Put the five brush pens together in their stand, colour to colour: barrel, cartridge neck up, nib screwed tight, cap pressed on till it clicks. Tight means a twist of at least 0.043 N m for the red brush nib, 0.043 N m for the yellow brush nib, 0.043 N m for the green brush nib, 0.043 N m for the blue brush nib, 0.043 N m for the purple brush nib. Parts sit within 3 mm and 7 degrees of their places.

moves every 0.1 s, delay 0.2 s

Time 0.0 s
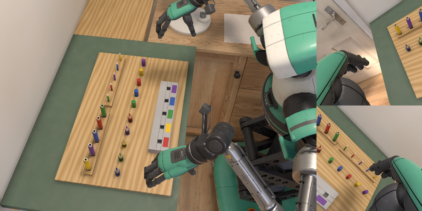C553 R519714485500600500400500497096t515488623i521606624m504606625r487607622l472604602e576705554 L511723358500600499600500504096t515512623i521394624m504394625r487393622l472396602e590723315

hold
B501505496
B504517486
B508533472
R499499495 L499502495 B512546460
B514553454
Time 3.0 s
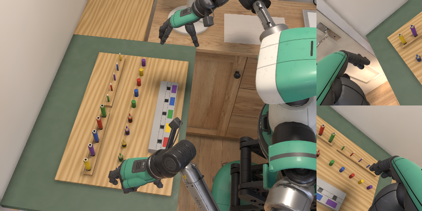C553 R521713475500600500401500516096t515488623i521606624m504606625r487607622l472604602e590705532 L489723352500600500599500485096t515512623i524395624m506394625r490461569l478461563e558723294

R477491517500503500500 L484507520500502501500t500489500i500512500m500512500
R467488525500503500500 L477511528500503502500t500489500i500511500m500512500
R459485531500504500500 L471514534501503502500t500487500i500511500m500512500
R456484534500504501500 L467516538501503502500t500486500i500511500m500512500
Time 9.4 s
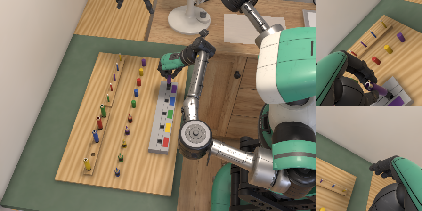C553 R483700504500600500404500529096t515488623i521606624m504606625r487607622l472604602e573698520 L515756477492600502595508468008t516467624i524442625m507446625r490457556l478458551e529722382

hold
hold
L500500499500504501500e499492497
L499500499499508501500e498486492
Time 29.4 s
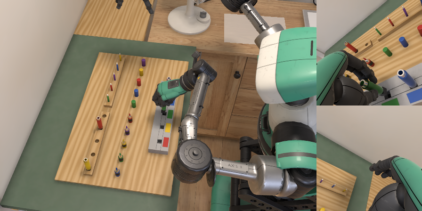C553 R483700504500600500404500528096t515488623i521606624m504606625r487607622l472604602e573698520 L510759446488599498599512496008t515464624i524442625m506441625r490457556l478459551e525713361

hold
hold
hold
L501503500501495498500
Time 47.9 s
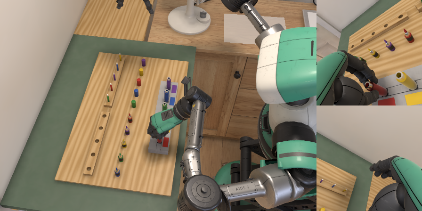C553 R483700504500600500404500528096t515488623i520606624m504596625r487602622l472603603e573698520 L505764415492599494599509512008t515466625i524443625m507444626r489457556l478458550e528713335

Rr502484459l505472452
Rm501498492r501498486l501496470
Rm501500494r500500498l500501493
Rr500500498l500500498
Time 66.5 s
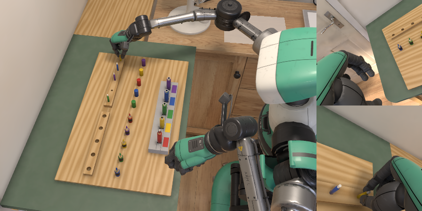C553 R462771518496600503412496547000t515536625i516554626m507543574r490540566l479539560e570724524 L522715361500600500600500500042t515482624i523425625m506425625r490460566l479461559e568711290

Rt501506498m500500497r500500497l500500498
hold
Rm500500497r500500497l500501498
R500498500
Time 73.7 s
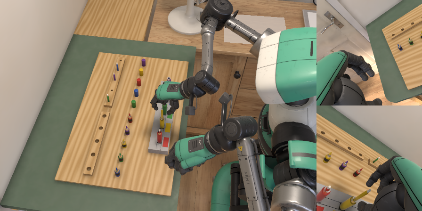C553 R507750429486599506406485531023t515520624i515572624m507544570r490541563l478541556e554706503 L522715361500600500600500500042t515482624i523425625m506425625r490460566l479461559e568711290

R503508495t500501500r500500501
R502508498l500499501
R501509500
R500512501
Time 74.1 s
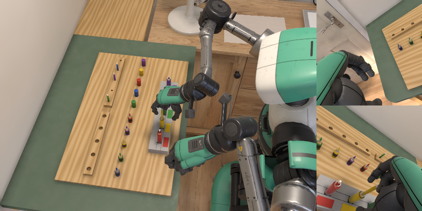C553 R509752426492600503405492531032t515514625i515578625m507544574r490541565l478541558e553707501 L522715361500600500600500500042t515482624i523425625m506425625r490460566l479461559e568711290

R500517501m499500502l501499501
R500519500
R501522500
R500523500499500498500
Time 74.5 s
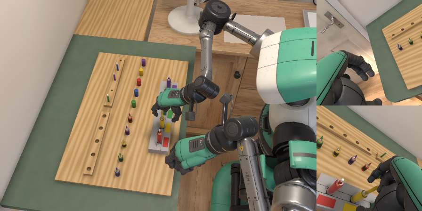C553 R509755426491600503406490531031t515515624i515578625m507544572r490540566l478540559e552708501 L523715361500600500600500500042t515482624i523425625m506425625r490460566l479461559e568711290

R500523501m500500504
R501523501
R501523501
R500523500m500500505
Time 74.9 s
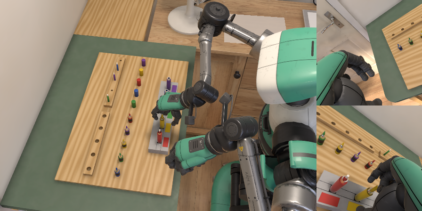C553 R509760426491600503406490531031t515515624i515578625m506544572r490540566l479539559e552711501 L523715361500600500600500500042t515482624i523425625m506425625r490460566l479461559e568711290

R500518500
hold
hold
Rm500499506
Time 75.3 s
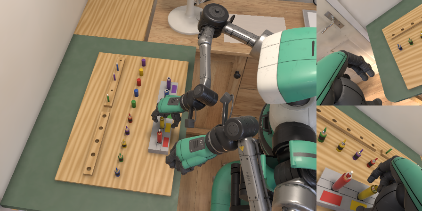C553 R509763426490599503406489532031t515515624i515578625m506544572r490540566l479539559e551712501 L523715361500600500600500500042t515482624i523425625m506425625r490460566l479461559e568711290

R501515501t500503500i500497500m500499505
R501511501t500508500i500492500m500500503
R501503501t500502500i500498500m500500502e501498500
R500489501t500505500i500495500m500500499r500500498l500500498e503491501
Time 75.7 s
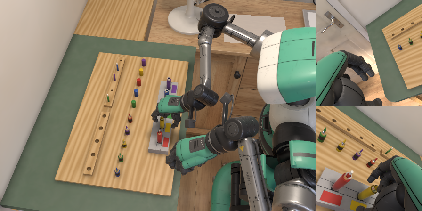C553 R509763426489599503406489532030t515516624i515578625m506543572r490540566l479539559e551712501 L523715361500600500600500500042t515482624i523425625m506425625r490460566l479461559e568711290

R499475501t500505499i500495499m500500497r500500497
R497468502m500500497l501500497
R493472506t500505499i500496499m500500497r500500497
R480480514t500501501i500498501m500500504r500500503l500500502
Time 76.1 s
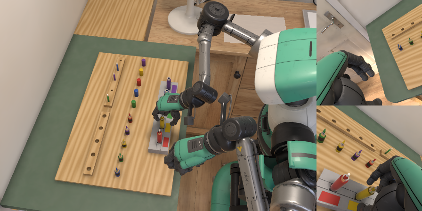C553 R508759426492600503405492531021t515522624i515571625m506544572r490540564l478539558e552709501 L522715361500600500600500500042t515482624i523425625m506425625r490460566l479461559e568711290

R466487522500500499500t500499501i500501501m500500504r500500503l500500503
R457493527t500502500i500497500m500500501r500500501l500500501
R454498530499500499500t500499500i500499500m500500502r500500501l500500501
R453501531t500504499i500495499m500501500r500500499l500500499
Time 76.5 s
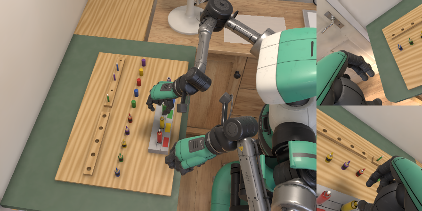C553 R501750431493600503405492531016t515525624i515569625m506543573r490540565l479539558e555707504 L522715361500600500600500500042t515482624i523425625m506425625r490460566l479461559e568711290

R452504531t500500501i500501500m500500502r500500501l500500501
R452507531500500500500t500502500i500498500
R452510531500500499500t500504500i500497500m500500497r500501498l501500498
R453513530t500499500i500501500m500500501r500500501l501500501
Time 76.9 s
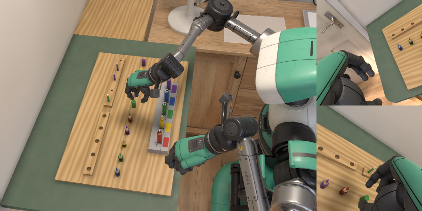C553 R482750443495600502405494531013t515527624i516566625m506544573r490540565l478539558e555710506 L522715361500600500600500500042t515482624i523425625m506425625r490460566l479461559e568711290

R455517529499500500500m500500501r500500501
R461522525l500500502
R469524520
R482522511
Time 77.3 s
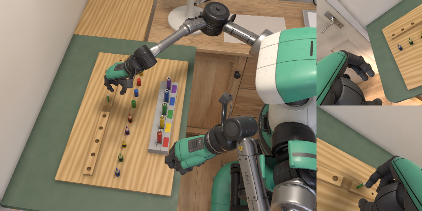C553 R463755456497600501405496531013t515527624i516566625m506543574r490540566l479539559e553714504 L522715361500600500600500500042t515482624i523425625m506425625r490460566l479461559e568711290

R493517504
R499509500
hold
hold
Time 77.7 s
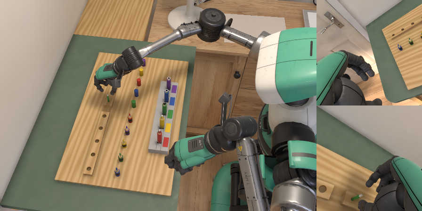C553 R454763462497600501405496531015t515526624i516567625m506543574r490540566l479539560e551718502 L522715361500600500600500500042t515482624i523425625m506425625r490460566l479461559e568711290

hold
R499506501501500499500t500505500i499497500
R499511503
R499514502t500505500
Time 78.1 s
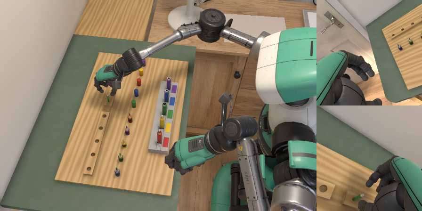C553 R454764462496600501405496531015t515526624i516567625m506543574r490540566l479539560e551718502 L522715361500600500600500500042t515482624i523425625m506425625r490460566l479461559e568711290

R500514501t500504500i500496500
R501512500t500504500
R501508500t500504500i500496500
R500503500t500504500i501496500
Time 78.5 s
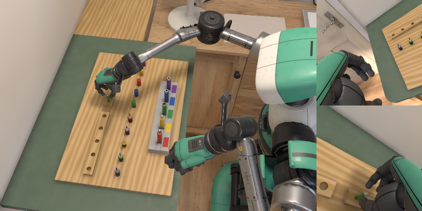C553 R454770462497600502405497531007t515532624i515564625m506543574r490540566l479539560e550720502 L522715361500600500600500500042t515482624i523425625m506425625r490460566l479461559e568711290

Rt500504500
Rt500504500i501496500
R500500500t500504500i500496500
Rt500504500
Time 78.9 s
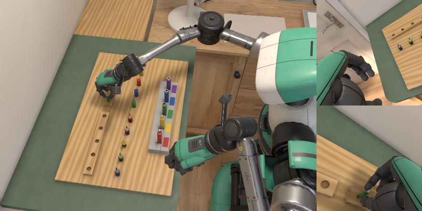C553 R454771462497600502405497531000t515536624i516559625m506543574r490540566l479539560e550721502 L522715361500600500600500500042t515482624i523425625m506425625r490460566l479461559e568711290

Rt500500499i499500500
Rt500504498i500496498m500500499r500500499l500500499
Rt500505498i501495498m500500497r500500497l500500497
Rl501500497
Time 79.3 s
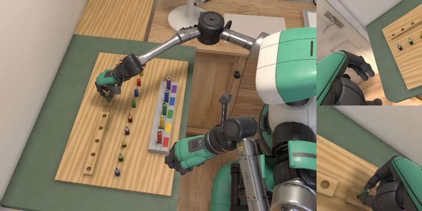C553 R454771462497600502405497531000t515538624i516558626m506543574r490540566l479539560e550721502 L522715361500600500600500500042t515482624i523425625m506425625r490460566l479461559e568711290

R500499500m500500497r500500497
R501494500t501505499m500500497r500500497l501501498
R502487499m500500497l500500498
R506479498500501500500m500500497r500500497l500500498
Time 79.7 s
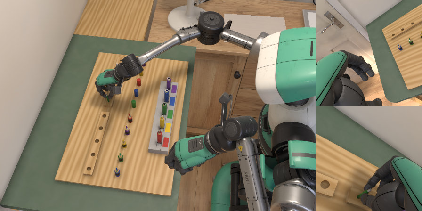C553 R454771462497600502405497531000t515539624i516557625m507544571r490540563l479539557e550721502 L522715361500600500600500500042t515482624i523425625m506425625r490460566l479461559e568711290

R514474496500502500500
R528472492500503500500m500500498r500501498l500501499
R540472488500503500500
R547474486500504500500
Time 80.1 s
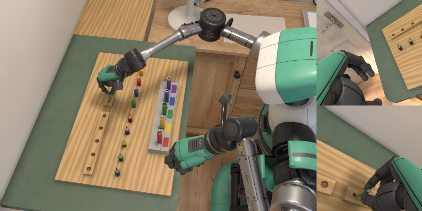C553 R458763461497600502406496533000t515539624i516557625m507544568r490540560l479539555e551718503 L522715361500600500600500500042t515482624i523425625m506425625r490460566l479461559e568711290

R550477485500505499500
R551480484500505499500
R552482484500505499500e511486509
R553483484500505499500e510486507
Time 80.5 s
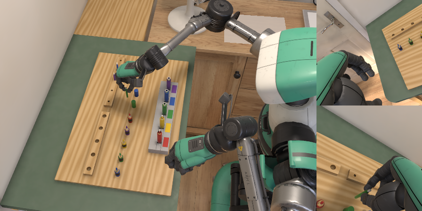C553 R477753455496600502408496539000t515539624i516557625m507544567r490541559l479540554e557713509 L522715361500600500600500500042t515482624i523425625m506425625r490460566l479461559e568711290

R553484484500504499500e508488505
R549486485500504499500e506489503
R542490487500504499500
R529494491500503499500
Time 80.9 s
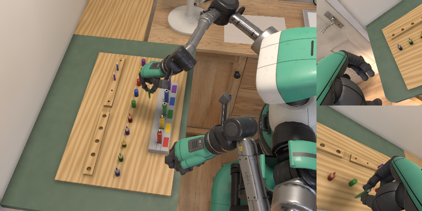C553 R498746449496600502410495544000t515539624i516557625m507544567r490541559l479540554e561707513 L522715361500600500600500500042t515482624i523425625m506425625r490460566l479461559e568711290

R517500495
R507501498
hold
hold
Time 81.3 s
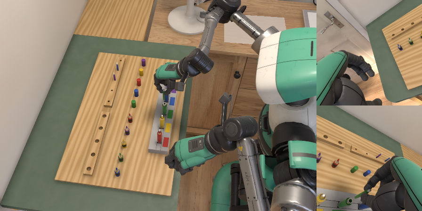C553 R508744446496600502412495547000t515539624i516557625m507544567r490541559l479540554e562705513 L522715361500600500600500500042t515482624i523425625m506425625r490460566l479461559e568711290

R502504497501500501500
R503508496503500502500
R502510497
R501508499
R500506500
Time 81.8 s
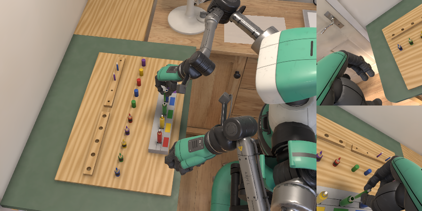C553 R509746445495600504412494547000t515539624i516557625m507544567r490541559l479540554e561705512 L522715361500600500600500500042t515482624i523425625m506425625r490460566l479461559e568711290

R500503500
hold
hold
hold
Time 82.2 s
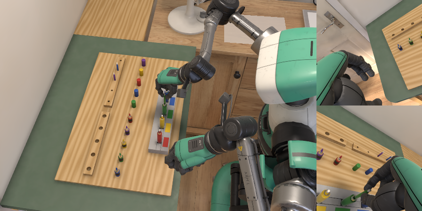C553 R509748445495600505412493547000t515539624i516557625m507544567r490541559l479540554e561706512 L522715361500600500600500500042t515482624i523425625m506425625r490460566l479461559e568711290

hold
R500501501
R500502501
R501503500
R501504500
hold
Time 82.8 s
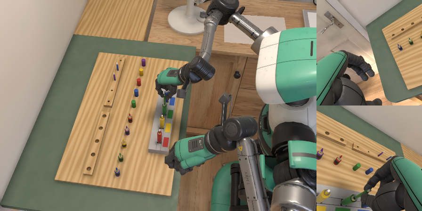C553 R509749445495600505412493547000t515539624i516557625m507544567r490541559l479540554e561706512 L522715361500600500600500500042t515482624i523425625m506425625r490460566l479461559e568711290

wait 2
R500499500t500502499i500498499
Rt500501500i500499500
Rt500499500i500501500
R500499500t500498500i500502500
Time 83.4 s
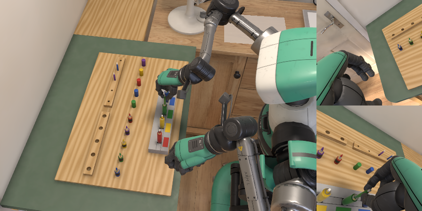C553 R509750445495600505412493547000t515539624i516557625m507544567r490541559l479540554e561707512 L522715361500600500600500500042t515482624i523425625m506425625r490460566l479461559e568711290

Rt500498500i500503500
Rt500497500
Rt500490500i499509500m500500502r500500502l500500502
R501500499t500485500i499514500m500500505r500500503l500499504
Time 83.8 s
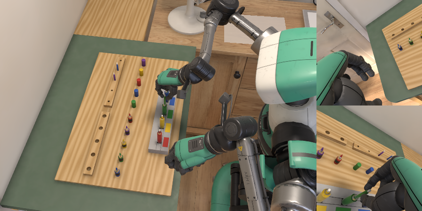C553 R509750445495600505412493547000t515537624i516559625m507544567r490541559l479540554e561707512 L522715361500600500600500500042t515482624i523425625m506425625r490460566l479461559e568711290

R502501496500500501500t500482500i499518500r500500504
R503503492i499512500m500500505
R503506491499500501500r500500502l500500502
R503508492t500497500i500501500r499500502
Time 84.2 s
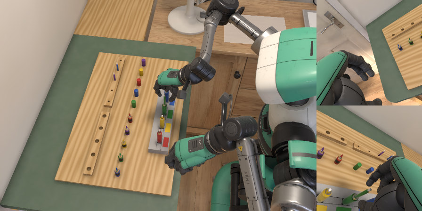C553 R509750444494600505412493547020t515523624i515572625m507544571r490541562l478539557e560707512 L522715361500600500600500500042t515482624i523425625m506425625r490460566l479461559e568711290

R502507495
R501507498r500500502
R500509500r500499501
R500513501500500500500
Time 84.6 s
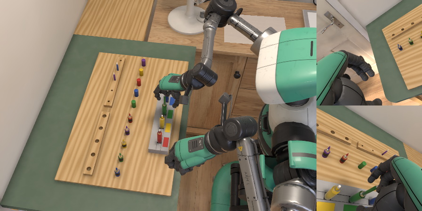C553 R510752441493600504412492547030t515516624i515578625m507544574r490541565l478539559e559708510 L522715361500600500600500500042t515482624i523425625m506425625r490460566l479461559e568711290

R500517501m499500502
R500519500m499500503
R501523500
R500524501
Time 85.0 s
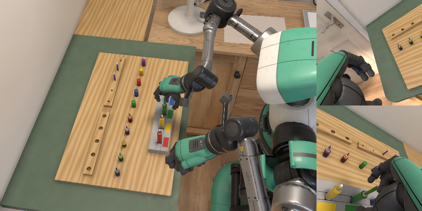C553 R510755441491600504412490547031t515515624i515578625m507544571r490540566l478539559e558708510 L523715361500600500600500500042t515482624i523425625m506425625r490460566l479461559e568711290

R500524501m500501505
R501524501
R501524500m500501505
R500523500m500500505
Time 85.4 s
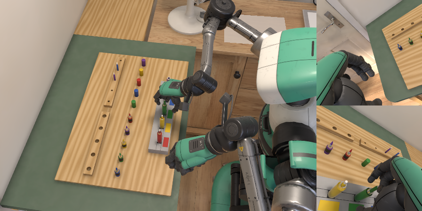C553 R510760441491600504412490547031t515515624i515578625m506544571r490540566l478539559e558711510 L523715361500600500600500500042t515482624i523425625m506425625r490460566l479461559e568711290

R500519500m500500505
hold
Rm500500506
hold
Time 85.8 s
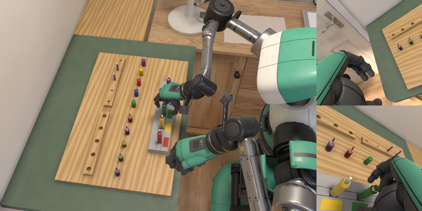C553 R510763441490599505413489547031t515515624i515578625m506544571r490540566l478539559e557712510 L523715361500600500600500500042t515482624i523425625m506425625r490460566l479461559e568711290

R501516500t500503500i500497500m500499505
R501511500t500509500i500492500m500499503
R501503500t500502500i500498500l501500500
R500489500t501506499i501495499m500499500r500501498l501500499
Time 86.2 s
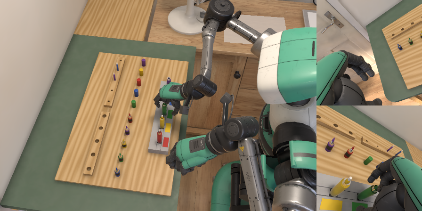C553 R510763441490599505413489547030t515516624i515578625m506544572r490540566l478539559e557712510 L523715361500600500600500500042t515482624i523425625m506425625r490460566l479461559e568711290

R500475501t501506499i501495499m500500497r500500497l501500497
R497468504m500500497
R493472510m500500497r500500497
R483481522t499500501i499500501m500500504r500500503l500500503
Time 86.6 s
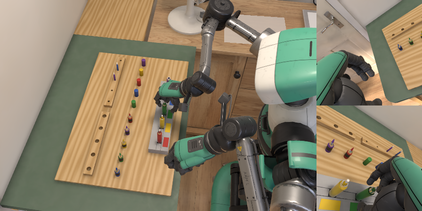C553 R510759441493600504412492547019t515523624i516571624m507543572r490540564l479539558e558710510 L522715361500600500600500500042t515482624i523425625m506425625r490460566l479461559e568711290

R474488533i499501501r500500503
R467493542499500499500t500503500i500497500m500500501r500501501l500500501
R465497545t499500500i500501500m500500501r500500501l500500501
R464500545t500505499i500496499r500500499l500500499
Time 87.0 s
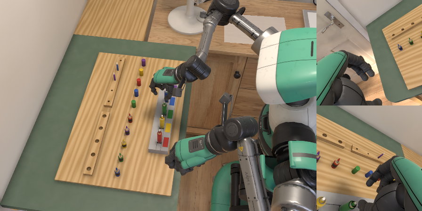C553 R504750449493600504412492547016t515526624i515569625m507543573r490540565l479539559e562708514 L522715361500600500600500500042t515482624i523425625m506425625r490460566l479461559e568711290

R464502545500500500500t500499500i500500501r500500501l500500501e511505511
R464503545r500500501e508505508
R464505546500500500500e505505505 Le503498499
R464508545
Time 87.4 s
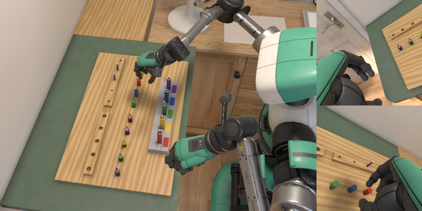C553 R489750467495600503412494547012t515528624i515567625m507543574r490540565l478539559e568711521 L522715361500600500600500500042t515482624i523425625m506425625r490460566l479461559e568711290

R464509545499501500500t500499500
R465513544
R465515543500500500500
R469520537
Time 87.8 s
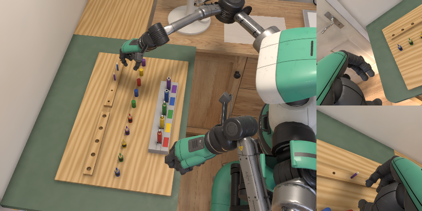C553 R475752486496600502412496547014t515526624i516568626m507543574r490540566l478539560e569714522 L522715361500600500600500500042t515482624i523425625m506425625r490460566l479461559e569711290

R475522530500500500500
R485521518
R493516507
R499509500
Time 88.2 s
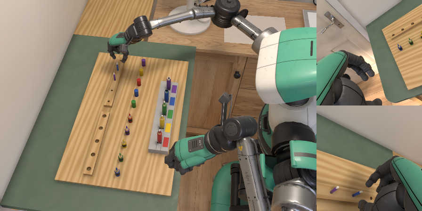C553 R462760502497600502412497547015t515526624i516568626m507543574r490540566l478539560e566717520 L522715361500600500600500500042t515482624i523425625m506425625r490460566l479461559e569711290

hold
hold
R500500499
hold
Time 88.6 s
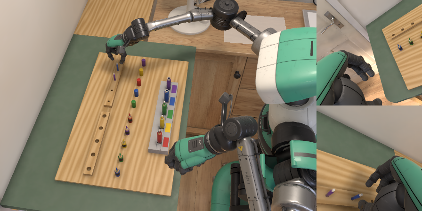C553 R461764504497600502412496548015t515526624i516568626m507543574r490540566l478539560e565719520 L522715361500600500600500500042t515482624i523425625m506425625r490460566l479461559e569711290

hold
R500500499
hold
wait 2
R499504501t500504500i500494499
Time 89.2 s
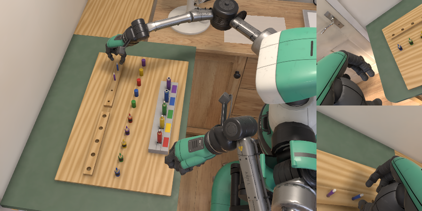C553 R461764503497600502412496548015t515526624i516568626m507543574r490540566l478539560e565719519 L522715361500600500600500500042t515482624i523425625m506425625r490460566l479461559e569711290

R499510502501500499500
R499514502t500504500i500494499
R499513501t500504500i500496500
R500511500
R500508500t500503500i500497500
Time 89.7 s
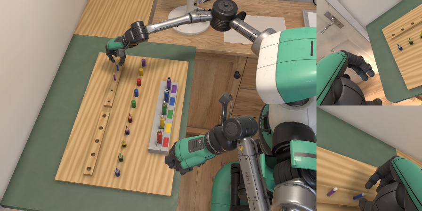C553 R460768504498600503412497547009t515529624i516563625m507543574r490540566l478539560e564720519 L522715361500600500600500500042t515482624i523425625m506425625r490460566l479461559e569711290

R501504500t500503500i500496500
Rt500504500
Rt500504500i501496500
Rt500504500i501496500
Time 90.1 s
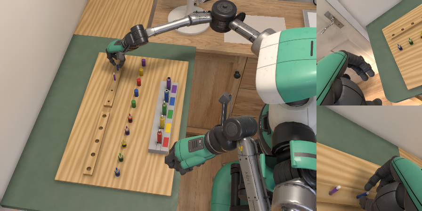C553 R460771504498600503412497547003t515533624i516559625m507543574r490540566l478539560e564722519 L522715361500600500600500500042t515482624i523425625m506425625r490460566l479461559e569711290

Rt500504500i501496500
Rt500501499i500498499
Rt500505498i500495498m500500498r500500498l501500498
R500500500m500500497r500500497
